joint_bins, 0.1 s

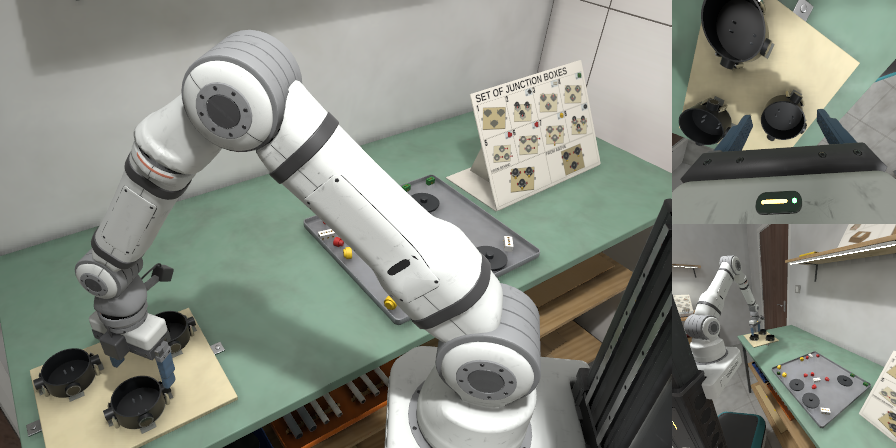R joints 9 40 107 0 33 -82, 574 -78 87, 1 0 -100, -96 28 -1, 94. Torso joints 545. Base. Camera 189 457 824, 10 -79 -60, -99 -12 0

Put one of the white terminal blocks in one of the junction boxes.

137 125 132 128 126 126 131 128 128 128 128
